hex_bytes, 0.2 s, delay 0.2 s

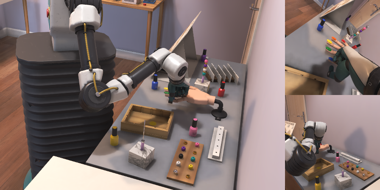R 177 702 1182, -1 100 -6, 36 7 93, 7, tips 18 29 107, 19 59 102, 7 43 74, -10 40 66, -21 39 60. Camera 761, 4 50 87, 100 -7 0

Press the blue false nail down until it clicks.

8007E1787800800800AAF8007E680D7FD8617E4800800800800800800800800800
